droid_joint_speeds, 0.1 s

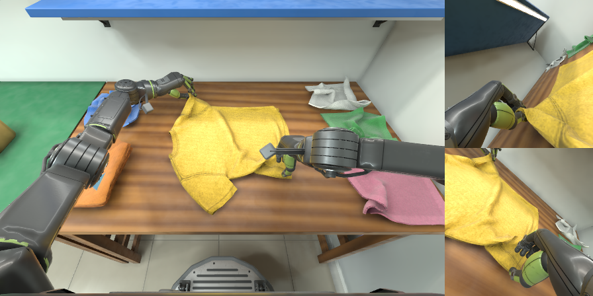R joints 75 56 -85 138 -136 86 -98, 390 -171 39, -3 0 -100, 100 0 -3, 32, tips 15 23 124, 21 71 126, 4 70 125, -13 72 121, -27 73 109. L joints 62 17 -34 31 116 -58 -86, 706 114 47, 34 -57 -75, -38 64 -67, 0, tips 15 -40 125, 22 -52 126, 6 -48 124, -12 -47 122, -28 -87 110. Torso joints 306. Base. Head 0 52. Camera 98 -1 488, 62 0 -78, 0 -100 0

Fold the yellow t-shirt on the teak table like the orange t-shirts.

[0.01, 0.01, 0.01, -0.01, 0.04, -0.02, -0.03, 0.66, 0.000, 0.000, 0.000, 0.000, 0.000, 0.000, 0.000, 0.000, 0.000, 0.000, 0.000, 0.000, 0.000, 0.000, 0.000, 0.00, 0.00, 0.00, 0.00, 0.00, 0.00, 0.00, 1.00, 0.000, 0.000, 0.000, 0.000, 0.000, 0.000, 0.000, 0.000, 0.000, 0.000, 0.000, 0.000, 0.000, 0.000, 0.000, 0.000, 0.000, 0.000, 0.00, 0.00, 0.00]
